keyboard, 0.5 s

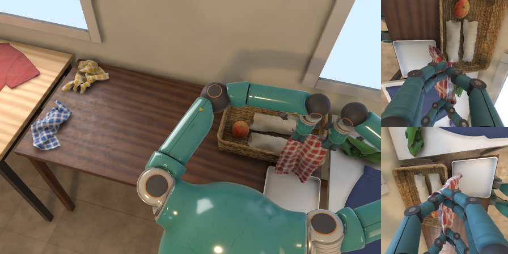R 499 966 633, 8 97 24, -30 25 -92, 0, tips 0 -8 146, 12 4 147, -12 4 147. L 396 961 664, 7 97 25, 32 -26 91, 0, tips 0 10 145, 12 -4 146, -12 -4 146. Base. Camera 2050, 1 81 58, 100 -2 0

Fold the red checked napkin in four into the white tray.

R> d9 f2 w6 q2 l1 L> d7 f3 w2 q2 l1
